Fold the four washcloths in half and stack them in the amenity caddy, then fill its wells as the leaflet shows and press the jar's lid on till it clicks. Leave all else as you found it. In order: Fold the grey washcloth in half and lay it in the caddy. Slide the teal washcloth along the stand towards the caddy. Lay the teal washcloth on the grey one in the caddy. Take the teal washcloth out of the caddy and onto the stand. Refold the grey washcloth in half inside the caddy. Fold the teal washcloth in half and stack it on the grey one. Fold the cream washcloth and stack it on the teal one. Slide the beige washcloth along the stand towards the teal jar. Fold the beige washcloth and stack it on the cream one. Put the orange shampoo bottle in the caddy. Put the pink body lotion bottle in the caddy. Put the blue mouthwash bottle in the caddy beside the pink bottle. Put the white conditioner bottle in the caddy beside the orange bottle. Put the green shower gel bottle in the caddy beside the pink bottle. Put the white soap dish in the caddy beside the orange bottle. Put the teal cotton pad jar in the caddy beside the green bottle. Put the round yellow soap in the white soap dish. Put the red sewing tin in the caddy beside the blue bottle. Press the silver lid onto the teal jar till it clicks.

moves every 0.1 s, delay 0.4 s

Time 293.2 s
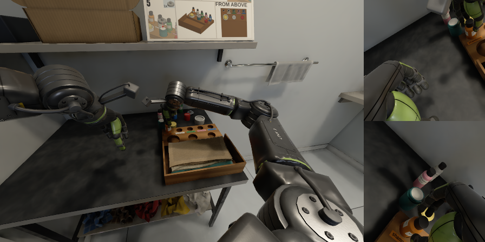C535 R481587370498600502466498594036t515521624i524572626m506572625r490540564l478539559e564555338 L451570321514599490533486407046t515484624i521423625m504422625r487422622l472420609e404506242 E467535

R492487516499497500500
R488493524500498500500
R486497529501499500500
R485499530
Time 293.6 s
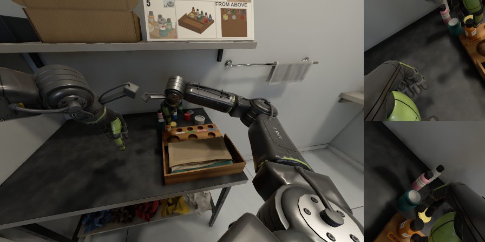C535 R480581372500600500464500593036t515521624i524572626m506572625r490540566l478539560e562553338 L451570321514599490533486407046t515484624i521423625m504422625r487422622l472420609e404506242 E467535

R486500529e477496504
R486500529e477496503
R486501528501500500500e476497502
R488503525
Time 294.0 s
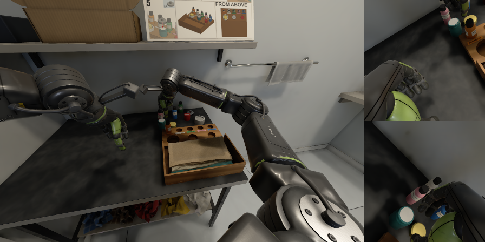C535 R474580384500600500462500592036t515521624i524572626m506572625r490540566l478539560e554553340 L451570321514599490533486407046t515484624i521423625m504422625r487422622l472420609e404506242 E467535

R489503522
R492502517
R495502511
R498501504
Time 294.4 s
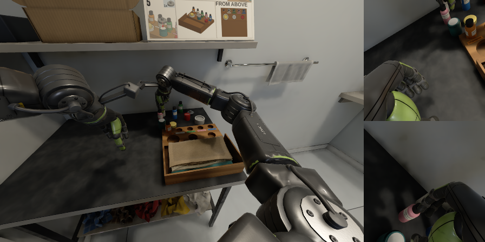C535 R468581396500600499462501592036t515521624i524572626m506572625r490540566l478539560e545551341 L451570320514599490533486407046t515484624i521423625m504422625r487422622l472420609e404506242 E467535

R499499500
hold
hold
hold
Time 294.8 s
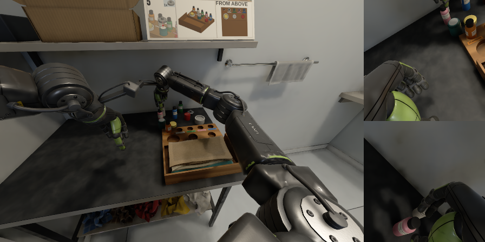C535 R466582402500600500462500592036t515521624i524572626m506572625r490540566l478539560e539551341 L451569321514599490533486407046t515484624i521423625m504422625r487422622l472420609e404506241 E467535

hold
R499501500
R498503500
R497505500
R498507500500499500500
R499508499
